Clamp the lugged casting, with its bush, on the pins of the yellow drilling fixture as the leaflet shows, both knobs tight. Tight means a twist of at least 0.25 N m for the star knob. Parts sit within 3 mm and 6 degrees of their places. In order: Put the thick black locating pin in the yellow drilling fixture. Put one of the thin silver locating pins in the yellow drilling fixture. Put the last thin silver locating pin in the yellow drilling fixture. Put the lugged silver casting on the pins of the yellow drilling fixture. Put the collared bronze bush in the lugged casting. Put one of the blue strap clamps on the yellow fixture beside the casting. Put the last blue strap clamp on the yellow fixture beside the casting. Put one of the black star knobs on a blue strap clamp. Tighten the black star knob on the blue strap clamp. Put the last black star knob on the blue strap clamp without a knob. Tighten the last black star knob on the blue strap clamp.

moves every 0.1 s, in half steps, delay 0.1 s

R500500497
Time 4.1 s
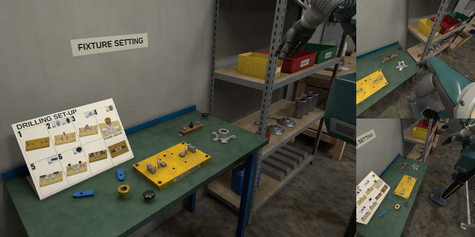C524 R593542483456590501527512596096t515488623i521606624m504606625r487607622l472604602e664502514

B501502501
B502508505
B504516511
B507525517
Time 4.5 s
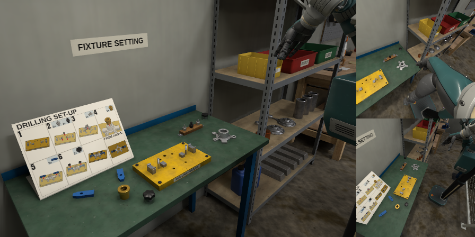C524 R592542482456590501526512596096t515488623i521606624m504606625r487607622l472604602e663502514

B509533522
B511540526
B512546530
B513551534
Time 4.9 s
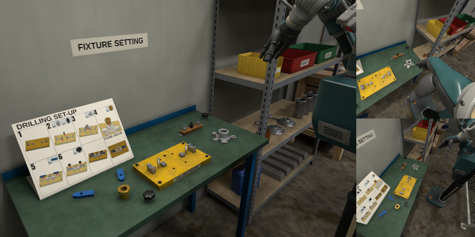C524 R574542472456590498520512597096t515488623i521606624m504606625r487607622l472604602e645502509

B513556537
B514559539
B515562541
B516564543
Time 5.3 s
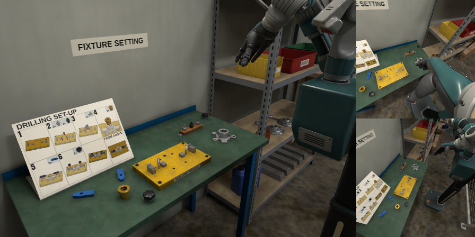C524 R548542455456590493509512599096t515488623i521606624m504606625r487607622l472604602e616502500

B516565543
B516564542
B515563541
B515560540
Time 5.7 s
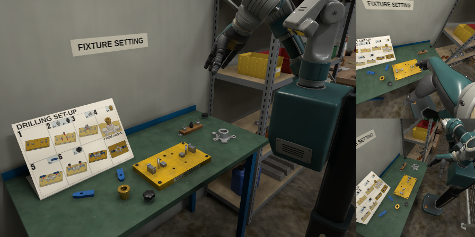C524 R521542431458590488496512599096t515488623i521606624m504606625r487607622l472604602e583502485

B514556538
B513551534
B512546530
B510539526
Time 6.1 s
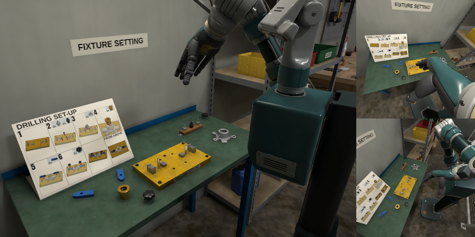C524 R500542408459590484486512598096t515488623i521606624m504606625r487607622l472604602e556501468

B508532522
B506525517
B505517511
B503508505
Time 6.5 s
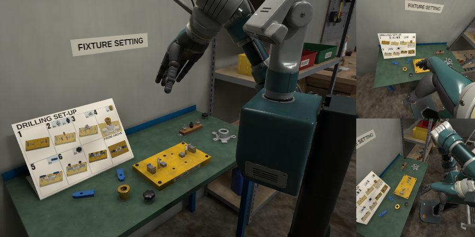C524 R490542394460590481480512597096t515488623i521606624m504606625r487607622l472604602e540501456

hold
hold
hold
hold
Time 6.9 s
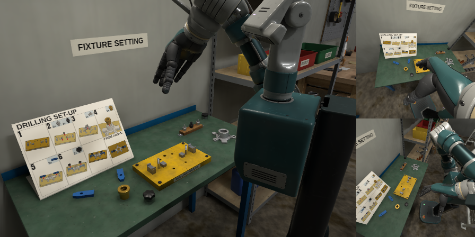C524 R490542394460590481480512597096t515488623i521606624m504606625r487607622l472604602e538502455

hold
hold
Ri499500500m500492500r500498500
Ri497500500m500470494r500475500l501490505
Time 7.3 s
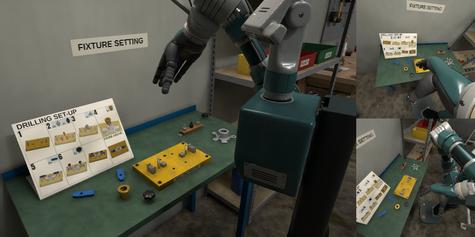C524 R490542394460590481479512597096t515488623i521606624m504606625r487607622l472604602e538502455

Ri495500500m501447474r501445484l504460505
Ri495500500m502449453r502441459l507438484
Rm502470457r502461446l506448457
Rr501487462l503475456
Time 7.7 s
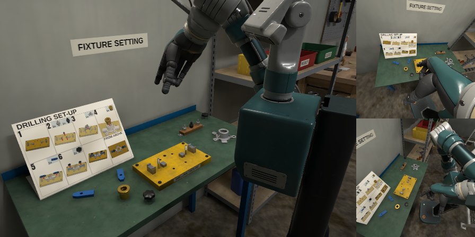C524 R490542394460590481480512597073t515488623i516605624m505548590r489545594l477550599e538502455

Rr501498484l500497473
Rm500499498r501500496l500500493
Rl501500498
Rl501500498
Rl500501497
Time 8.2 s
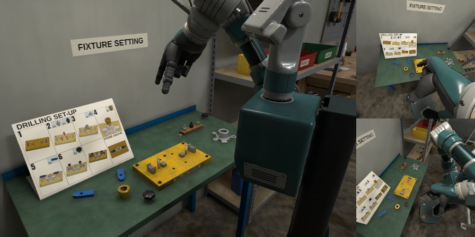C524 R490542394460590481479512597072t515488623i515605624m506543575r490540567l479538562e538502455

Rl500500498
Rl500500499
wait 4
R503500498499500498500
R502504496495498496500
R500506497491496494500
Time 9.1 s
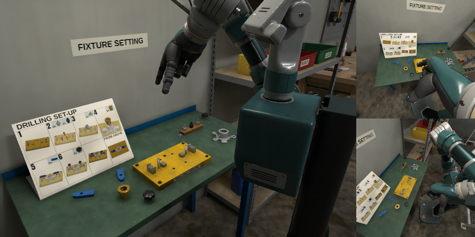C524 R490542394461590480479513597072t515488623i515605624m506543575r490540567l479539560e538502455

R500510497484494492500
R502512496479494488500e491514532
R504512495475492486500e492518536
R504512495470492483500e488524544
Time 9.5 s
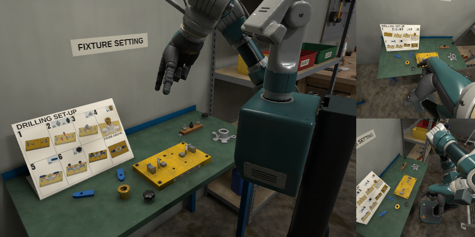C524 R490544393468589467477526594072t515488623i515605624m506543575r490540567l479539560e536504459

R504512492463490480500e484534552
R504510492457490479500e484540559
R505508494455490479500e485548563
R505502494449490478500e484554566
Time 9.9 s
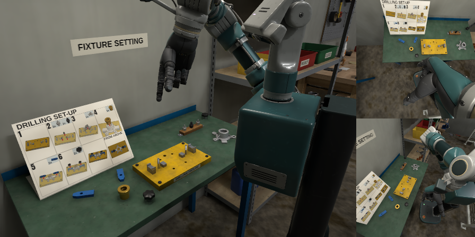C524 R491546391483580442477554581072t515488623i515605624m506543575r490540567l479539560e533511470

R505496494443492477500e485562571
R503488498439494475500e490572574
R499482506434496474500e495580574
R494472512429500475500e501588576
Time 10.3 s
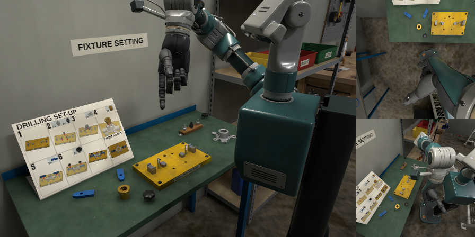C524 R492544389498551414485585550072t515488623i515605624m506543575r490540567l479539560e531523484

R487466522427504475500e505596574
R479462535425508476500e513602572
R470460550424512474500e523606568
R460462567423518473500e532612563
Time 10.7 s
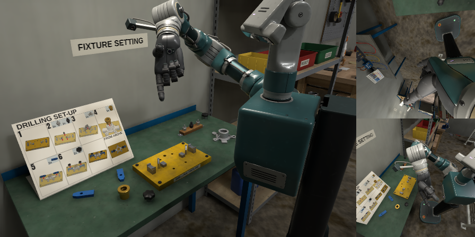C524 R489535395499499400503600499072t515488623i515605624m506543575r490540567l479539560e532542500

R450468584421524474500e544614560
R442478603423532473500e555616554
R434494623425538469500
R430514641426542467500e576610539
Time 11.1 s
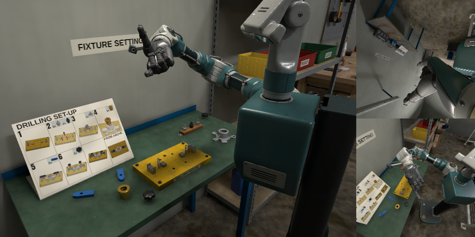C524 R477527415475449418515582444072t515488623i515605624m506543575r490540567l479539560e541565512

R431534655429544465500e585598532
R441548663430546459500e591592522
R459558667428544453500e598586515
R479566667425538449500e603572508
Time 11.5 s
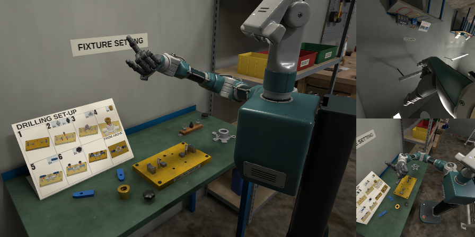C524 R462534450437430465508539408072t515488623i515605624m506543575r490540567l479539560e558586519

R496572660422530448500e601558502
R508580648425526449500e600544498
R510596642427528445500e596528496
R508614643430534435500
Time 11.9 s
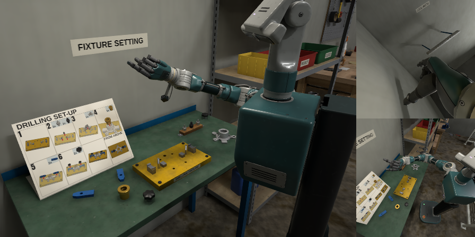C524 R461551486412455516490485402072t515488623i515605624m506543575r490540567l479539560e579597520

R504620644436540430500
R503610639449546434500
R510594634459548441500
R522580631462550448500e520462507
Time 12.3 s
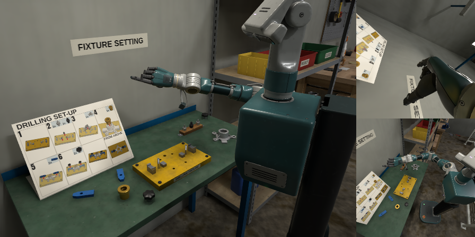C524 R462577518415512551449461423072t515488623i515605624m506543575r490540567l479539560e594596520

R541568626464554454500e518460507
R556558620468556459500e516462505
R569550611468556464500e515466504
R578542599470554470500e514470502
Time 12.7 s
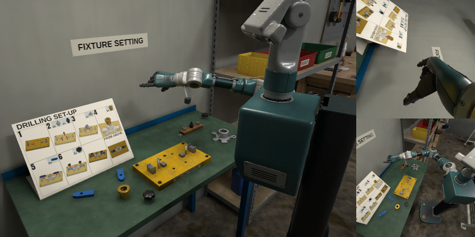C524 R473594546449551569414468460072t515488623i515605624m506543575r490540567l479539560e598588521

R582536588473552473500e516474501
R587530578475552476500e513476501
R587526565477550479500e514480499
R585520554481546484500e516484498
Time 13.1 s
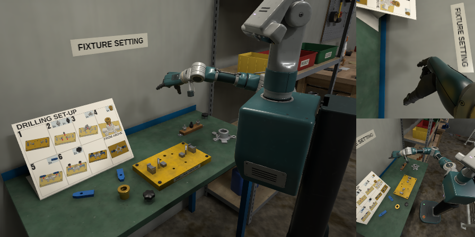C524 R492603564487571569402481501072t515488623i515605624m506543575r490540567l479539560e602583521

R579516543482542486500e512484499
R573512535486540488500e512484499
R566510526487536489500
R558506522488530491500
